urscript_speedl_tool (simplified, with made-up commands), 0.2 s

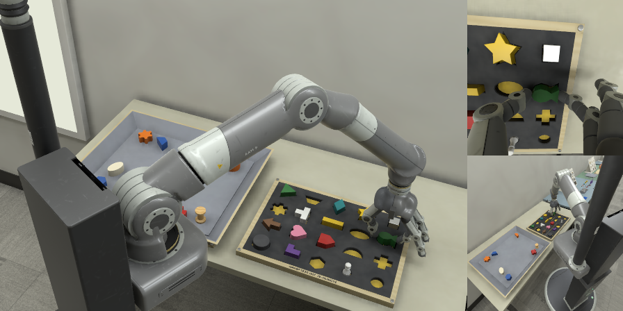R 469 1191 1104, 3 100 -2, 92 -4 -39, 49, tips 0 -38 176, 30 101 174, 0 34 178, -30 100 174. Base. Camera 2042, 1 64 77, 100 -2 0

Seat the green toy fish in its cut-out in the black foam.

speedl(in_tool([0.001, -0.001, 0.021, 0.00, 0.00, 0.00]), a=5)
rq_move(198)
set_thumb([0.000, 0.000, 0.000])
set_index([0.000, 0.000, 0.000])
set_middle([0.000, 0.000, 0.000])
set_ring([0.000, 0.000, 0.000])
set_base([0.000, 0.000, 0.00])
